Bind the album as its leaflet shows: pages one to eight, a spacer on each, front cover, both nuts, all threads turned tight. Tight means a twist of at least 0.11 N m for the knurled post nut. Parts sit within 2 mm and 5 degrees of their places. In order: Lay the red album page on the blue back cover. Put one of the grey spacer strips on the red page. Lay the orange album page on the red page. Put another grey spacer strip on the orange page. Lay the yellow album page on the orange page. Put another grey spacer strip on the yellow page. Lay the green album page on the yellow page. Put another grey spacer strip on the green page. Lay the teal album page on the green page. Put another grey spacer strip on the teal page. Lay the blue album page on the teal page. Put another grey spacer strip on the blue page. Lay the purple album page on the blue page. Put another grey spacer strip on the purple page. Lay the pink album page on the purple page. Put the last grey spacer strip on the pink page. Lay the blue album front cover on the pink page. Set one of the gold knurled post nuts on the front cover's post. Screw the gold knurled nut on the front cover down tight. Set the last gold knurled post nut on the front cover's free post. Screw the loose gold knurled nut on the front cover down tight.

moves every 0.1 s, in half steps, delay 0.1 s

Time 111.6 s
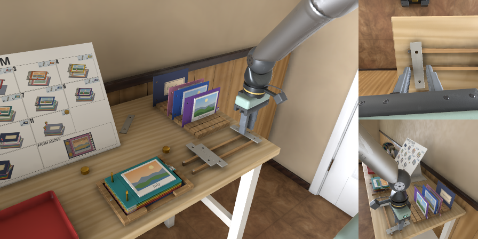C533 R563629436500600500426500432031e588508375

hold
R502502499
hold
hold
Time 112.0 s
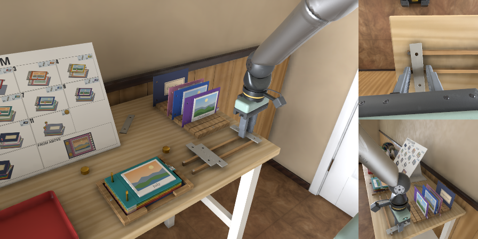C533 R563630436500600500426500432031e588508376

R500500500500500500496
hold
R500500500500500500496
hold
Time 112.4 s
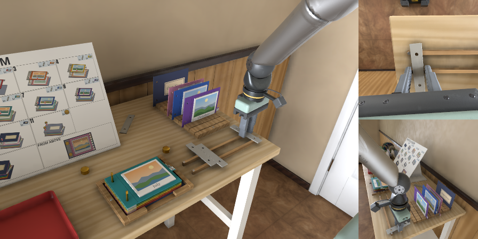C533 R563630436500600500426500432023e588508376

R500500500500500500496
hold
R500498500500500500496
R500480500
R495458497500500500496
R475446480
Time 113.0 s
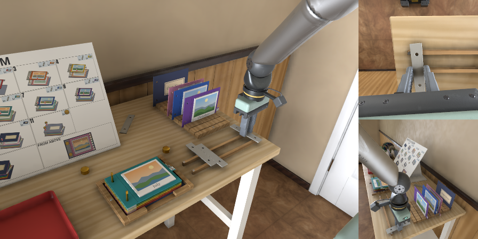C533 R563627436500600500426500432021e590506374

R456446463502502499500
R439464449
R426486440502502499500
R421496438
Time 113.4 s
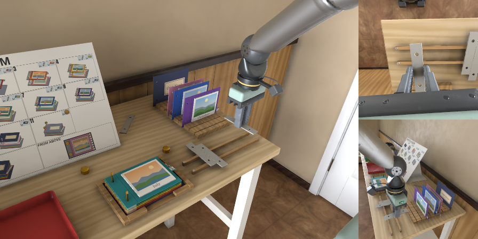C533 R550618425500600502425501433021e590504365

R423496435502502499500e473510458
R423496437e473512458
R421498436502502501500e474514462
R423498437e475516464
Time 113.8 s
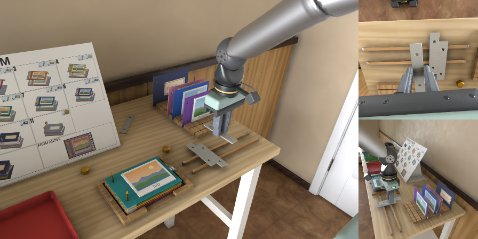C533 R534617413501600503425503434021e584507356

R423498435502502499500
R423496437502502499500
R423496437502502501500
R423496437502502501500
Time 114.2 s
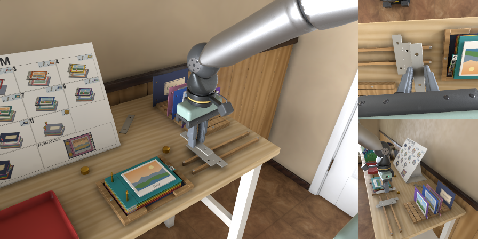C533 R517616399501600505424504436021e578512348

R423498435
R423498437502502499500
R423496437e465540466
R423496435502502501500
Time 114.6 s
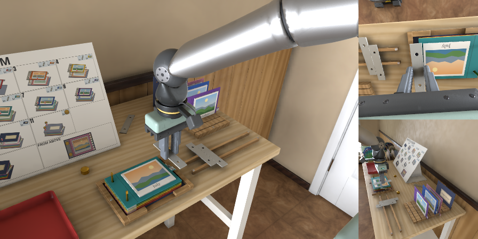C533 R499615385501600506423505437021e570519342

R423496437502504501500
R424498439
R429500442
R450508456502500501500
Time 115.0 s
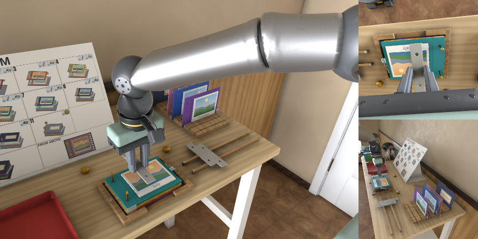C533 R482615371501600508421506438021e562530337

R470516475
R486514489
hold
hold
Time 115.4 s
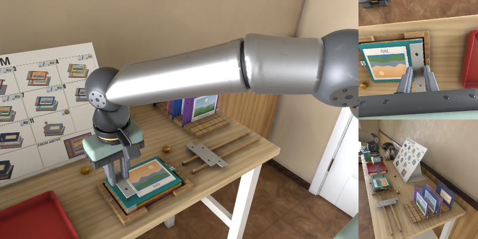C533 R476617366501600509421506438021e560534336

hold
R500506500500502500500
R500512500
R500516500
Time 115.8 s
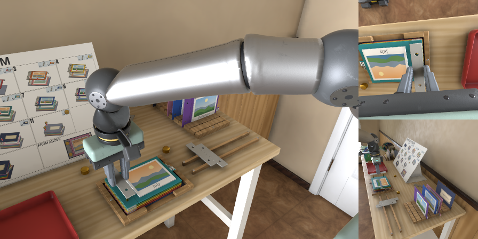C533 R477618366501600509421506439021e559535336

R500516500
R500514500
R500512500
R500512500
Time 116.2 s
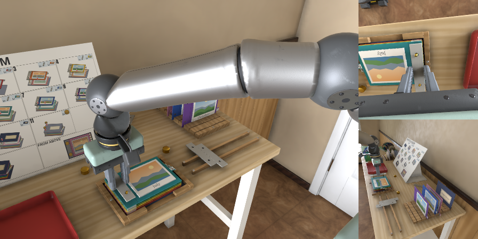C533 R476621366501600509421506439022e559536336

hold
R500506500500500500500
hold
hold
R500502500502500501500
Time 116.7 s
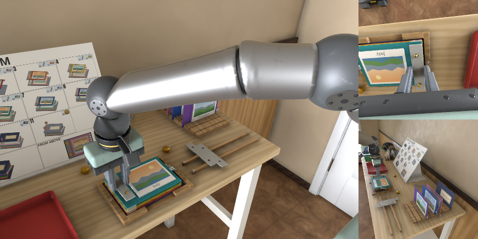C533 R476621366501600509421506439021e559536337

R500496500506500505500
R500492500508500506500
R501488502508500506500
R501488502508500506500
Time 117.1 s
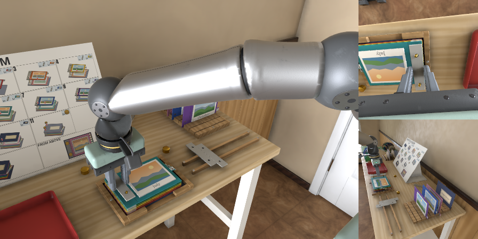C533 R477620366498599513421506439021e561533334

R500488500507498504500
R500490500507498504500
R500490500506500505500
hold
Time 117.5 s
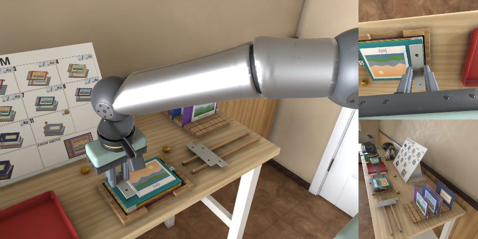C533 R477617366493598519421506439021e563531331

hold
hold
R500506500
R500514500
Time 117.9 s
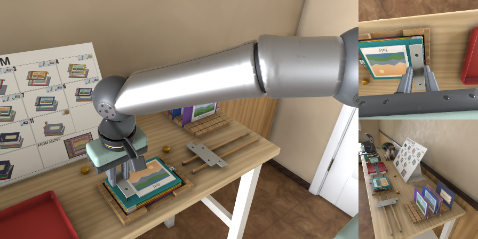C533 R477617366493598519421506439021e563531331

R500518500
R500516500
R500514500
R500512500
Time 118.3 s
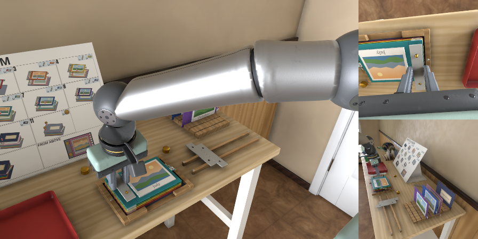C533 R477621366493598519421506439021e562533331

hold
R500502500
hold
hold
R500506500496500501500
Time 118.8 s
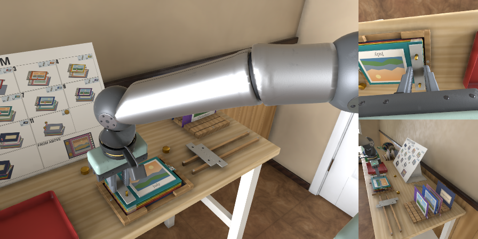C533 R477622366493598519421506439021e562533331

R500512500490500501500
R501516502488500501500
R500518500490500503500e496502509
hold
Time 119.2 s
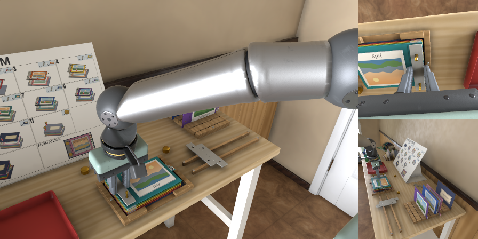C533 R477625366492599512421501439021e561533334

R500504500
hold
hold
R500502500500500500510
R500502500500500500507
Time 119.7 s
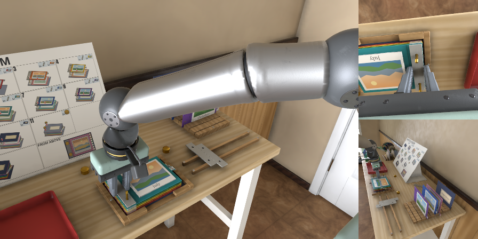C533 R477625366492599511421500439021e561533334

hold
hold
R500492500
R500472500
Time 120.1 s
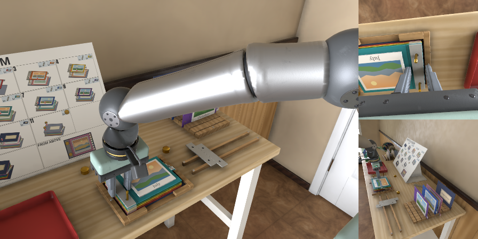C533 R477625366492599511421500439028e561533334

R505448511500496500500
R513432530501488504500
R521432552500478508500
R530446568501470510500
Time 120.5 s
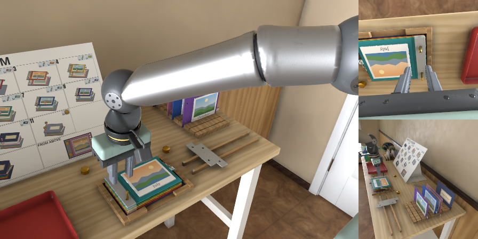C533 R478613371489599511425499434028e567524338

R537460583503466510500
R537470585503464512500
R538476587503464512500
R540480586501462512500e540464557
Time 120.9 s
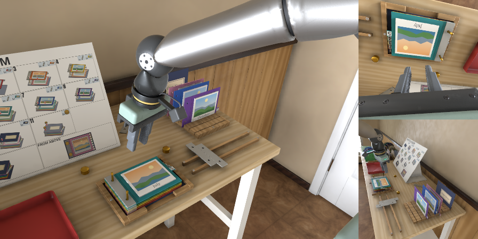C533 R487605388478597508445495416028e577513350

R540482586502462514500
R540482586504462513500
R540484588503462512500
R540484586503462512500
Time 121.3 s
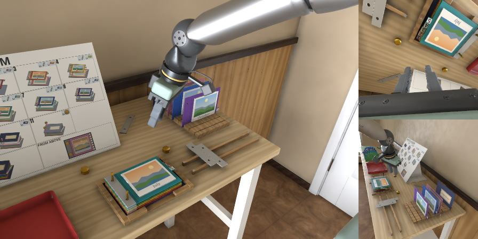C533 R496601408467594502472493404028e585507364

R542484586501462512500
R542484586501462512500
R540484586504462513500
R540484586504462513500
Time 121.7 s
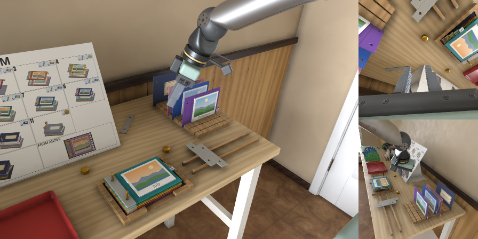C533 R505597427459591493502493400028e593506379

R542484586501462512500e519518563
R542488586501462512500e515524564
R542490586504462513500e514530569
R544494587504462513500
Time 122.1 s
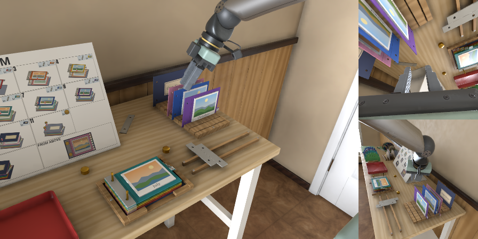C533 R514594446454587482531497405028e597511394

R543504583501462512500
R541516582501462512500
R532526566503470510500
R514534535502482506500
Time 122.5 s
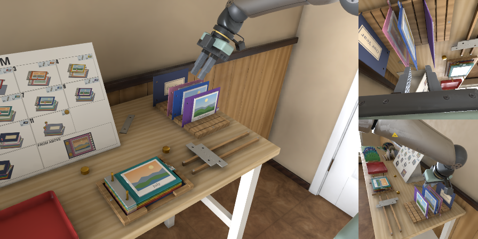C533 R524596465453583470557503418028e599523411

R501528512501492504500
R499514504
hold
hold
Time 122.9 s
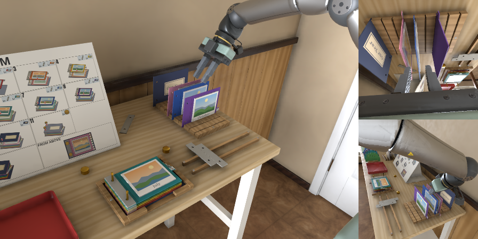C533 R525601468453582468562505421028e599526413

hold
R492512494500500500485
R485524490
R480534487
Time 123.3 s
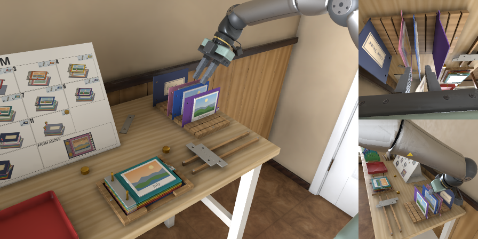C533 R523603466453582468562505421013e598527413

R479536485
R482532487
R485526490
R492514494
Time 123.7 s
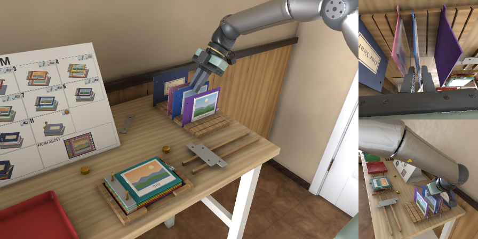C533 R519610464453582468561505421013e595529414

hold
R500500500
hold
hold
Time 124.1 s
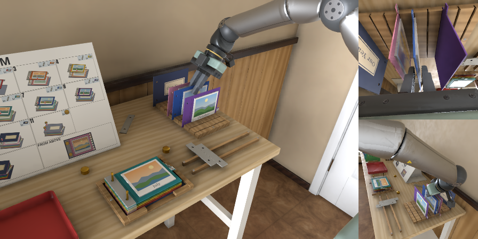C533 R519611463453582468561505421013e595529414

hold
R500500500500500500487
hold
hold
hold
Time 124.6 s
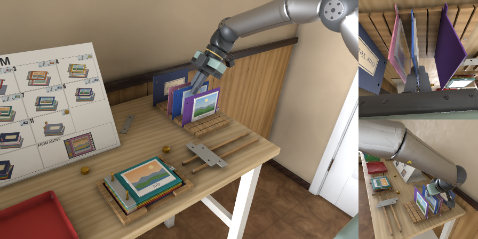C533 R519611463453582467562504421004e595529414

R496490499
R490474493
R472464477
R448468457e478484469
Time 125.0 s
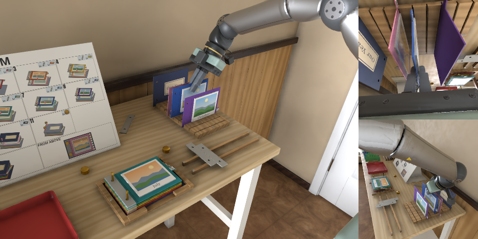C533 R516606461453582468561504421004e595527412

R429474442e467490464
R424480439
R426480438
R426482438
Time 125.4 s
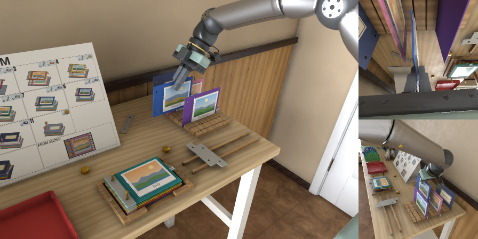C533 R500601448453582468561504421004e587526404

R427482436498500499500
R434486430495500497500
R453492418486500489500
R481500406475500480500
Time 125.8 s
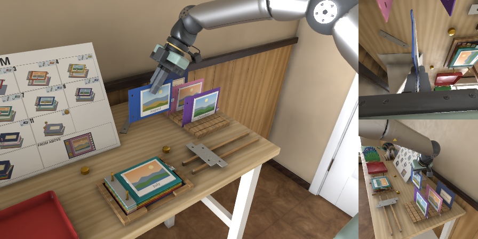C533 R486598432456582463561498421004e580528398

R501508398466500475500
R511510395462500471500e476512482
R515510394462498469500
R515510394462498469500
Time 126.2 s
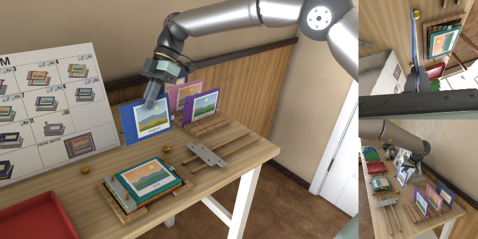C533 R487600408473577442557464426004e575530394

R514508398462500469500
R512508399462500471500
R509516416468500476500
R507530444478500483500
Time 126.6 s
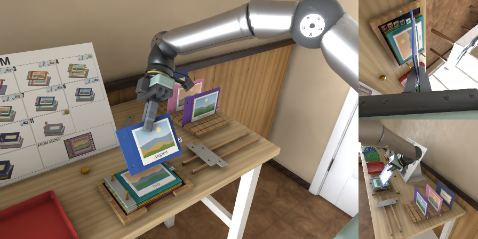C533 R489603387488562422546434440004e571534393

R504534470487500491500
R503532489
R501522498
hold
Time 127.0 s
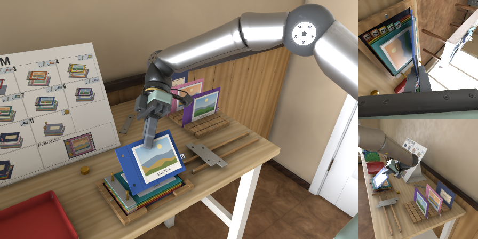C533 R490609383490558419544429444004e569537393

hold
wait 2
R500500500500500500540
R500500500499500498540
R500500500499500498540
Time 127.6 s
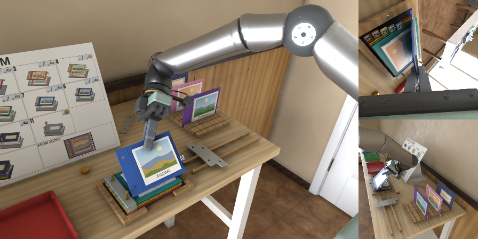C533 R490609383490558419543429444004e569538393

R500500500500500500540
R500500500501500502540
R500500500500500500540
R500500500500500500540
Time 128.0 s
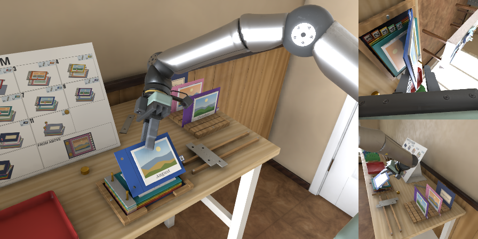C533 R490609383490558419543429444044e569538393

R500500500500500500540
R500500500500500500540
R500500500500500500526
hold
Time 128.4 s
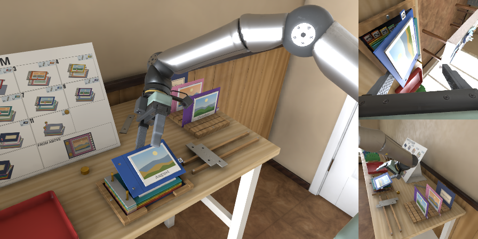C533 R490609383490558419543429444110e569538393

hold
R500502500
R499512502
R495522506
R491522511
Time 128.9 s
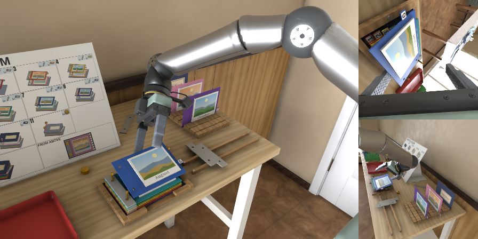C533 R490612383490558419543429444110e568539394

R487518514502498499500
R485512513515496500500
R485506506529494500500
R489500497540490501500e489470447
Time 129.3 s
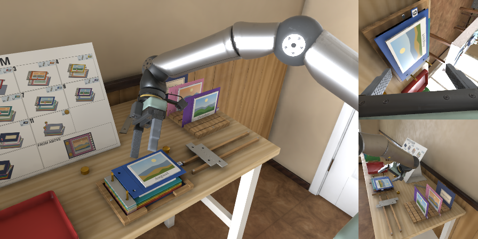C533 R487615386493566426545436438109e566542392

R491504492546488501500
R494506485549488502500
R498510486549488502500
R501514483548488501500
